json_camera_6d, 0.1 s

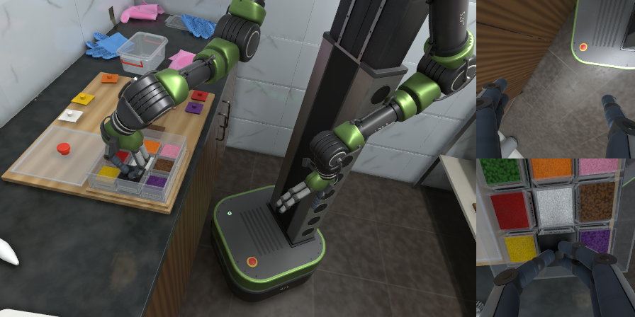R -268 27 764, -12 70 71, 98 19 -3, 4, tips 0 -10 144, 12 12 146, -12 10 146. L 186 143 950, -45 72 52, 80 8 59, 126, tips 0 75 145, 12 -74 147, -12 -74 147. Base. Camera 1537, 12 -70 -71
{"right": {"position": [-0.268, 0.027, 0.764], "rotation": [0.157, -0.691, 0.705, 0.980, 0.195, -0.028], "gripper": 0.004, "thumb": [0.000, -0.010, 0.144], "index": [0.012, 0.012, 0.146], "middle": [-0.012, 0.010, 0.146]}, "left": {"position": [0.186, 0.143, 0.950], "rotation": [-0.387, -0.690, 0.612, 0.802, 0.075, 0.592], "gripper": 0.126, "thumb": [0.000, 0.075, 0.145], "index": [0.012, -0.074, 0.147], "middle": [-0.012, -0.074, 0.147]}, "base": [0.000, 0.000, 0.000]}

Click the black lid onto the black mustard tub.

{"right": {"position": [-0.270, 0.030, 0.767], "rotation": [0.157, -0.691, 0.706, 0.981, 0.195, -0.027], "gripper": 0.010, "thumb": [0.000, -0.017, 0.145], "index": [0.012, 0.016, 0.146], "middle": [-0.012, 0.016, 0.146]}, "left": {"position": [0.186, 0.143, 0.950], "rotation": [-0.387, -0.689, 0.612, 0.802, 0.076, 0.592], "gripper": 0.126, "thumb": [0.000, 0.075, 0.145], "index": [0.012, -0.074, 0.147], "middle": [-0.012, -0.074, 0.147]}, "base": [0.000, 0.000, 0.001]}
